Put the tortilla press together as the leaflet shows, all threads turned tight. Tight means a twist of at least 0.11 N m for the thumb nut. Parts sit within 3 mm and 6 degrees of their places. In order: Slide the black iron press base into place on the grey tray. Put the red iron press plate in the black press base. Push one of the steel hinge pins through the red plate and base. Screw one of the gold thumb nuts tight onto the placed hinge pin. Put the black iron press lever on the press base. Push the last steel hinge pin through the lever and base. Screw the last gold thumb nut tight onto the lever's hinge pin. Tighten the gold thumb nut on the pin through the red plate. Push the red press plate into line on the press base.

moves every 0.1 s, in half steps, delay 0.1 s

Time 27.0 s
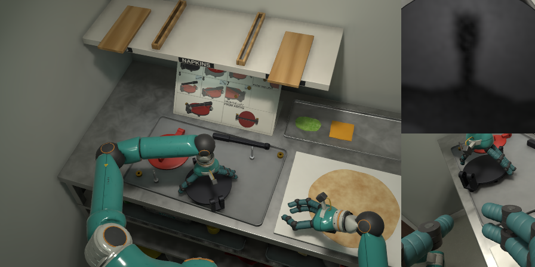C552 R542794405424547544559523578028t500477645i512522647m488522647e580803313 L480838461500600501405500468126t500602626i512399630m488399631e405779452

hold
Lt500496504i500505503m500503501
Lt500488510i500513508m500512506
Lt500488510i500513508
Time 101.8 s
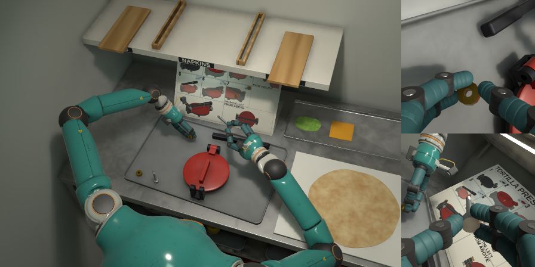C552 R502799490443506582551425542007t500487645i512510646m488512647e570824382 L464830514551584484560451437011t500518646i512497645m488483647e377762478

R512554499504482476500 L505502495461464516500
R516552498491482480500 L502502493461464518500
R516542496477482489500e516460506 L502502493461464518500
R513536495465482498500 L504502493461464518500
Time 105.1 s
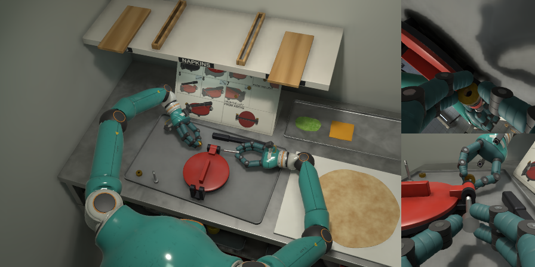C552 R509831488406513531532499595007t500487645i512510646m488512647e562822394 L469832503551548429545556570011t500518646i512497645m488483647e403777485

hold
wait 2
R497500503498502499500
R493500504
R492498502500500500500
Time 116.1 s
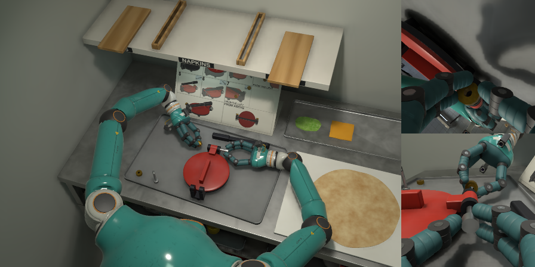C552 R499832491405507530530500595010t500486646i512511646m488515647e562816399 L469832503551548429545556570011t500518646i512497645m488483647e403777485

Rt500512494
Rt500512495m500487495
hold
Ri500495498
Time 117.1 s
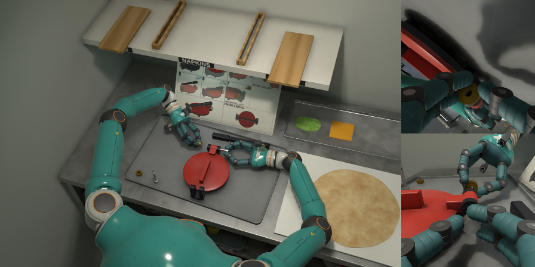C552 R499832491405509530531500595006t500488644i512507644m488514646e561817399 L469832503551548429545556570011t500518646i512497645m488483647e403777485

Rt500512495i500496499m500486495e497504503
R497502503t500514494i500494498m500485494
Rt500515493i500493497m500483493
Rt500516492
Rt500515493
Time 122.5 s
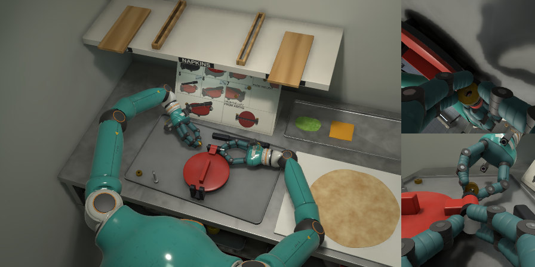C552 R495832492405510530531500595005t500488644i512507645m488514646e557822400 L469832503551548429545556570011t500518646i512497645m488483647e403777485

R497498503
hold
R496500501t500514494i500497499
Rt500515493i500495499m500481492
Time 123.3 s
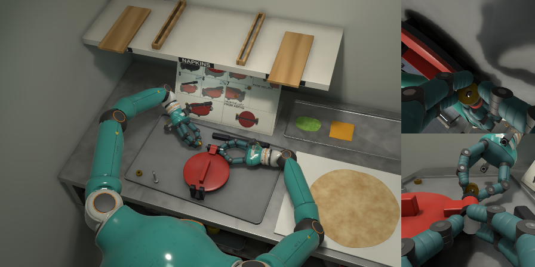C552 R494831492405510530531500595006t500488645i512507645m488514646e557822400 L469832503551548429545556570011t500518646i512497645m488483647e403777485

Rt500510496i500500501 L502500500
L505502497
Rt500509496 L511502493500500498500
Rm500487495 L514502490
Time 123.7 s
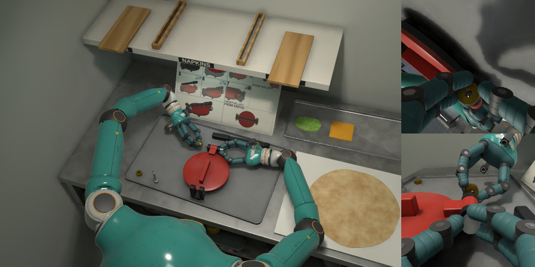C552 R494831492405510530531500595006t500488645i512507646m488514646e557822400 L470832503552547429545556570011t500518646i512497645m488483647e403777485

L512502491500498498500
Rt500508497i500501500 L507500496
L504500499
hold
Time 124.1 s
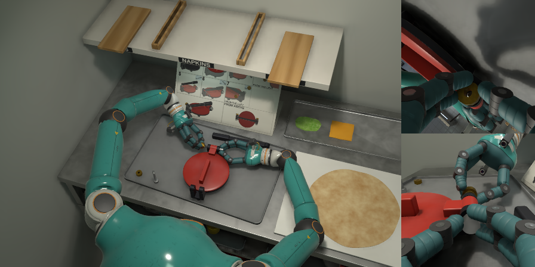C552 R494831492405510530531500595006t500488645i512507646m488514646e557822400 L472832502553547429545556570011t500518646i512497645m488483647e403777485

Rm500488495
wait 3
L500500498500500498500
L501502498
L503502497
L506500499
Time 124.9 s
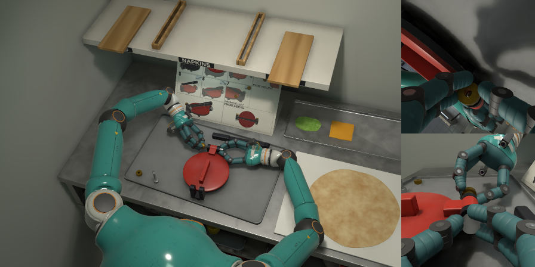C552 R494831492405510530531500595006t500488645i512507645m488514646e557822400 L472833501553546429546555570011t500518646i512497645m488483647e403777485

L508498498
L508500498
hold
L502500500
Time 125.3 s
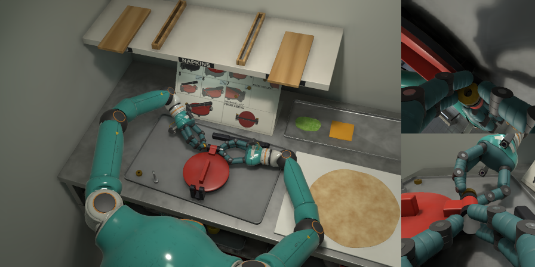C552 R494831492405510530531500595006t500488645i512507645m488514646e557822400 L474833501553546429546555570011t500518646i512497645m488483647e404777485

hold
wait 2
L502500500500502500500
hold
L503500497504502499500
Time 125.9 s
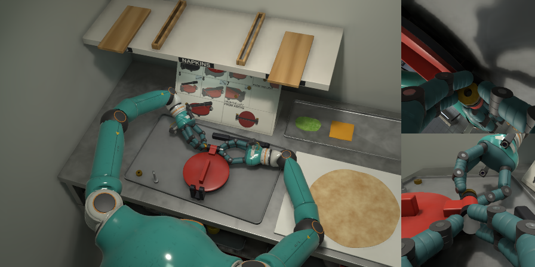C552 R494831492405510530531500595006t500488645i512507645m488514646e557822400 L474832501552546428546555569011t500518646i512497645m488483647e404778485

L503500497510500498500
L501498498517500494500
L501498498525500492500
L501498498529500491500
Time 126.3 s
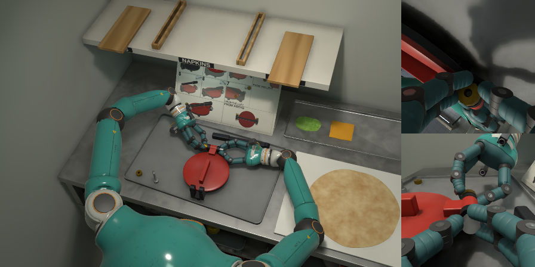C552 R494831492405510530531500595006t500488645i512507645m488514646e557822400 L475833500554553434548544575011t500518646i512497645m488484647e400773485

L500496498529500491500
L500498498527500491500
L500498498527500491500
L500498498529500491500
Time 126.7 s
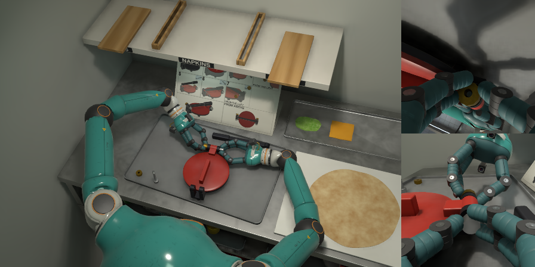C552 R494831492405510530531500595006t500488645i512507645m488514646e557822400 L475832500558561447551524583011t500518646i512497645m488484647e392767483

L500498498529500491500e469474489
L500498498527500491500
L500498498527500493500
L500498498523500494500
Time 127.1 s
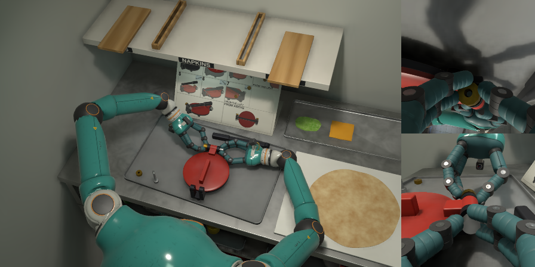C552 R494831492405510530531500595006t500488645i512507645m488514646e557822400 L475832500562568461552502585011t500518646i512497645m488484647e385762481

L500500498515500494500t500497499m500504498
Lt500499500m500501500
L500500500502500500500t500501500i500499500m500499500
Lt500502500i500497500m500498500
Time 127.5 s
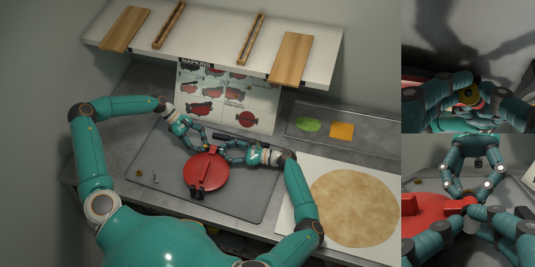C552 R494831492405510530531500595006t500488645i512507645m488514646e557822400 L475832500564569465552495585012t500519646i512496645m488484647e382761480

Lt500504500i500496500m500496500
Lt500504500i500495500m500495500
Lt500510500i500481501m500490500
Lt500506499i500482501m500493500
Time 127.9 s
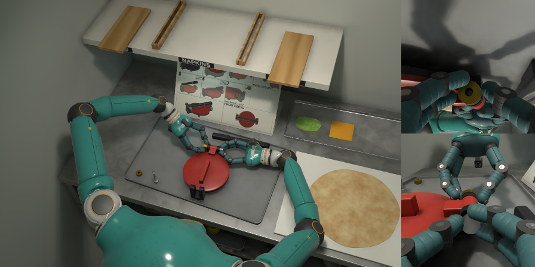C552 R494831492405510530531500595006t500488645i512507645m488514646e557822400 L475832500564569465552495585023t500524646i512490645m488479647e382761480

Lt500503499i500484501
hold
Lt500499500m500498500
hold
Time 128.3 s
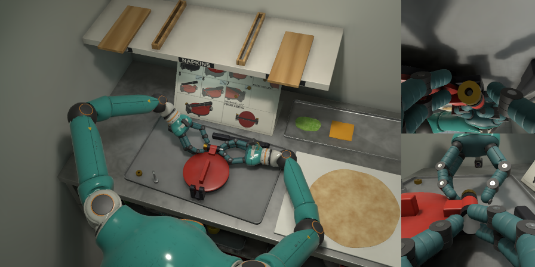C552 R494831492405510530531500595006t500488645i512507645m488514646e557822400 L475832500564569465552495585035t500527645i512474646m488475646e382761480

Lm500498500
hold
Lm500498500
L502498500m500497501
L505484505500500502500
L509470512499498504500m500499501
L513470528m500501500
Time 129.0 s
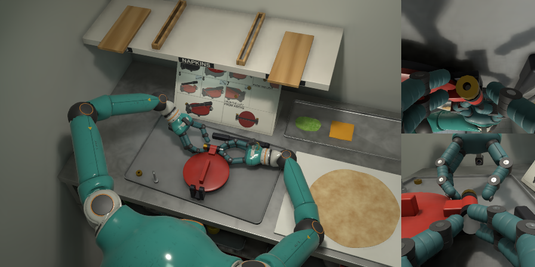C552 R494831492405510530531500595006t500488645i512507645m488514646e557822400 L476828501563570466551496586037t500527645i512474646m488472647e384760480

L516480541500500500500
R500500502 L515504546
L511524538
L506524515
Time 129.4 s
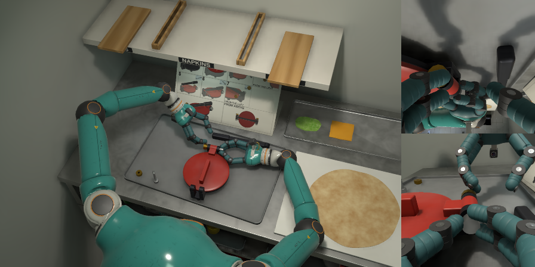C552 R494831492405510530530500595006t500488645i512507645m488514646e557822400 L479828510563570465552496586036t500527645i512474646m488473647e390763482

Rm500487494 L498514492e498498499
Rt500510496i500499500m500486494 L493500479e486484493
Rt500509496i500499500 L491492473
Rt500508497i500501500m500487495 L491498471m500495501
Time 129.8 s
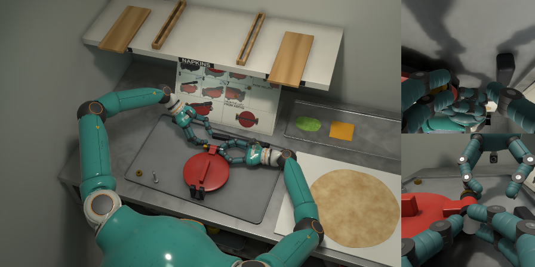C552 R494831492405510530530500595006t500488645i512507645m488514646e557821400 L478829507563569466551496586033t500527645i512474646m488480645e388761481

Ri500501500 L490506469m500492502
L491502471m500489503
L492494477m500484504
Rt500509496 L501488506m500482504
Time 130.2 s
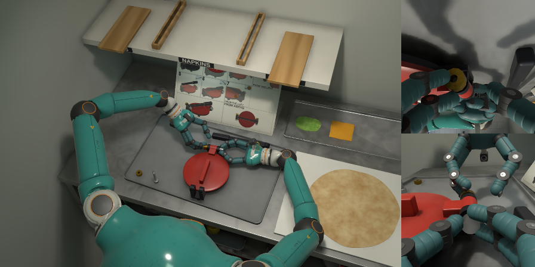C552 R494831492405510530530500595006t500487645i512507645m488514646e557822400 L476828502563570466551496586035t500527645i512474646m488475646e385759480

Rt500508497 L513482536m500495501
L515502544m500502500
L511522538m500505499
L504524517
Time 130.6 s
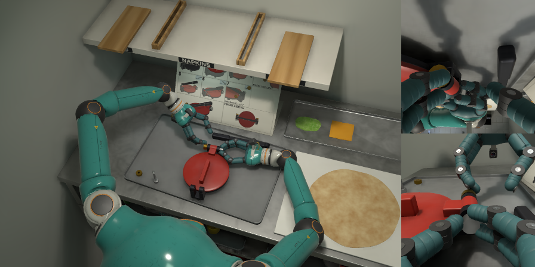C552 R494831492405510530530500595006t500487645i512507645m488514646e557821400 L479828510563570465551496586037t500527645i512474646m488471647e391763482

L498514492
Rt500509496 L493500479m500501500
L491494473
L493498471m500495502
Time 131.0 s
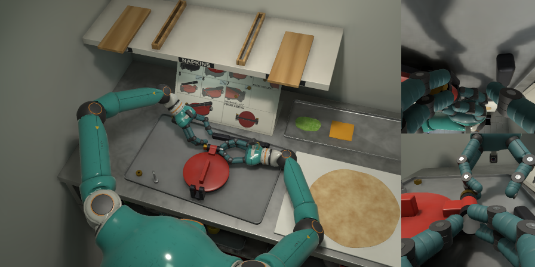C552 R494831492405510530530500595006t500488645i512507645m488514646e557821400 L478829507563570466551496586033t500527645i512474646m488480645e388762481

L492504469m500492502
L491502471m500489503
Rm500487494 L491496473m500484504
L494496485m500483505
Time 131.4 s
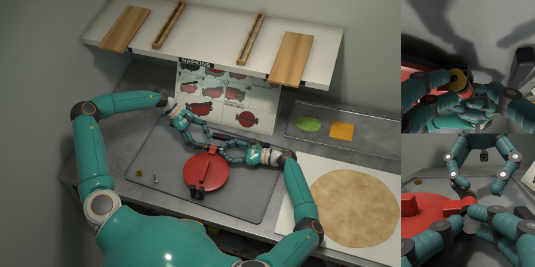C552 R494831492405510530530500595006t500488645i512507645m488514646e557822400 L476828502563570466551496586035t500527645i512474646m488475646e384760480

Lm500496501
L500500500m500503499
hold
L503498503m500504499
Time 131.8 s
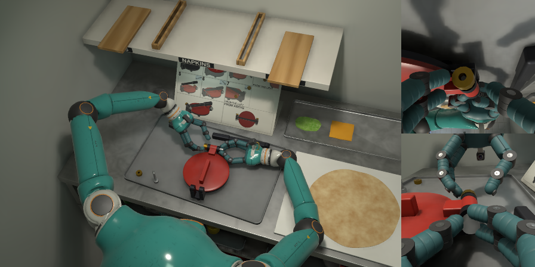C552 R494831492405510530530500595006t500488645i512507645m488514646e557821400 L476828501563570466551496586037t500527645i512474646m488472647e383760480

L507490521e517496504
L511486538e531500509
L515504544
L513524538
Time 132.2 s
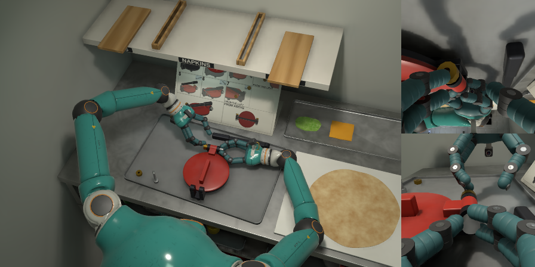C552 R494831492405510530530500595006t500488645i512507645m488514646e557822400 L478827508563570466551496586036t500527645i512474646m488474646e389761481

L504524517
R500500500 L496514493
Rt500510496i500499500m500486494 L493500479
L491492473
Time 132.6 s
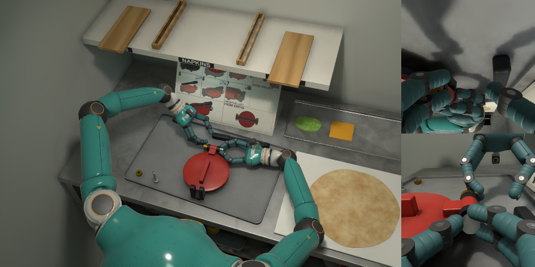C552 R494831492405510530531500595006t500488645i512507645m488514646e557822400 L478830509563569466551496586033t500527645i512474646m488479645e389762482

L493496471m500494502
L492504469m500491502
L491502471m500489503
L492494477m500485504
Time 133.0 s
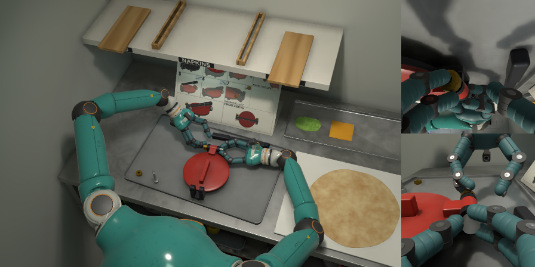C552 R494831492405510530531500595006t500488645i512507645m488514646e557822400 L477828503564569466551496586032t500527645i512474646m488481644e385760480

L501488506m500485504
L513482536m500498500
L515504546m500503499
L513524538m500505499
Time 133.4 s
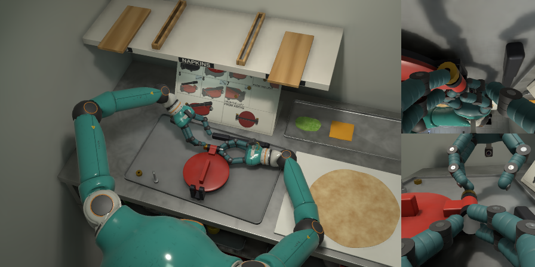C552 R494831492405510530531500595006t500488645i512507645m488514646e557822400 L478827508563570466551496586037t500527645i512474646m488471647e389761481

L506524515
L498512492
L491500480e486486495
L491494473
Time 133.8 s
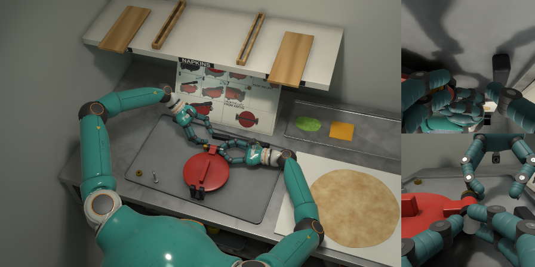C552 R494831492405510530531500595006t500488645i512507645m488514646e557822400 L478829509563569466551496586033t500527645i512474646m488479645e389762482

L491498471m500494501
L490506467m500492502
Rt500509496i500501500 L490508469m500489503
L491504471m500484505
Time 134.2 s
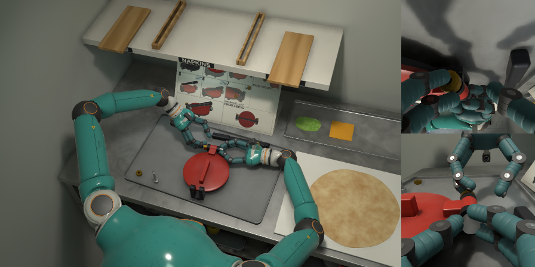C552 R494831492405510530530500595006t500488645i512507645m488514646e557822400 L477828503564569466551495586030t500527645i512474646m488486642e385760480

L493506481m500480506
L499498494m500493501
Ri500499500 Lm500502499
L500500500m500505499
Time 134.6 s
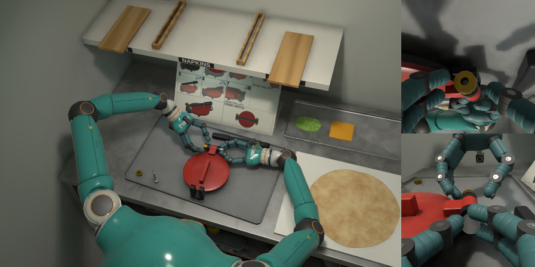C552 R494831492405510530530500595006t500488645i512508645m488514646e557822400 L476829501563570466551496586038t500527645i512474646m488470647e384759480

hold
L500496502
L502490508
L506484523
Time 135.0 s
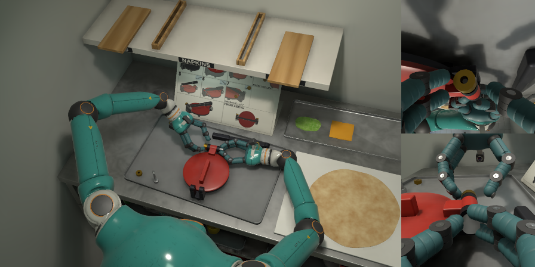C552 R494831492405510530531500595006t500488645i512507645m488514646e557822400 L476828502563570466551496586036t500527645i512474646m488473647e384759480

L512484540
L515504544
L513524538
L506524515
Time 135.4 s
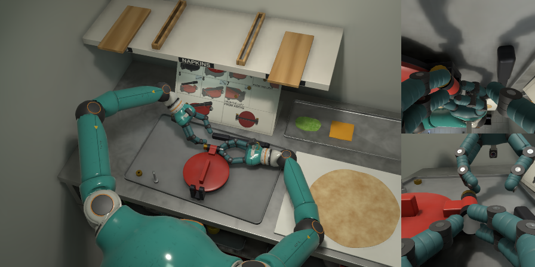C552 R494831492405510530531500595006t500488645i512507645m488514646e557822400 L479828510563570465551496586036t500527645i512474646m488474647e391763482

L498512492
L493498481
L491494473
L490498469
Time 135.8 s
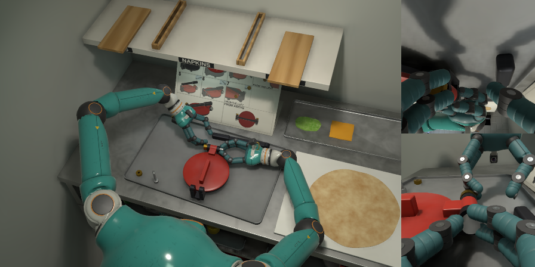C552 R494831492405510530530500595006t500488645i512507645m488514646e557822400 L478829508563570466551495586032t500527645i512474646m488481645e388762481

L490504467m500491502
L491502471m500488502e486486493
L493494479m500484504
L501488506m500483504
